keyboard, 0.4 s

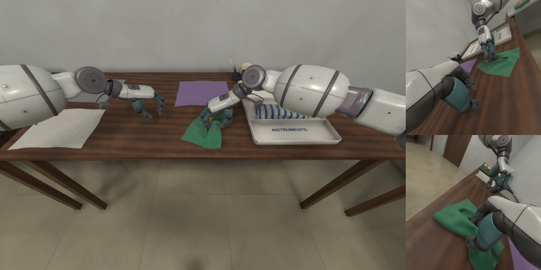R 57 496 498, -8 100 0, -100 -8 0, 39, tips 22 30 153, 30 90 154, 6 89 154. L -211 446 518, 16 98 12, -83 20 -52, 26, tips 21 -35 153, 30 -81 155, 6 -81 155. Base. Head 0 49. Camera 1322, 0 75 66, 100 0 0

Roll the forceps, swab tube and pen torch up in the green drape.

R> z2 thumb -1 -6 1 index 0 3 0 middle 0 1 0 L> d21 r6 w23 k2 e13 j5 x1
